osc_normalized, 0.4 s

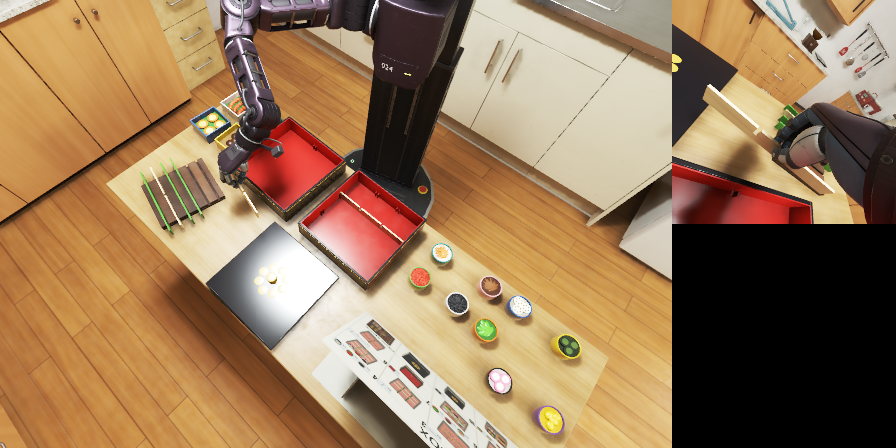R 594 -241 104, 8 -5 -100, 86 -49 9, 1, tips 13 33 104, 20 46 105, 5 46 105, -8 35 50, -18 34 45. Base. Camera 953 211 879, -42 -19 -89, -45 89 2

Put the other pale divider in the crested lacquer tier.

[-0.057, 0.574, 0.056, -0.003, -0.003, -0.015, 1.00, 0.000, 0.000, 0.000, 0.000, 0.000, 0.000, 0.000, 0.000, 0.000, 0.000, 0.000, 0.000, 0.000, 0.000, 0.000, 0.000, 0.000, 0.000]
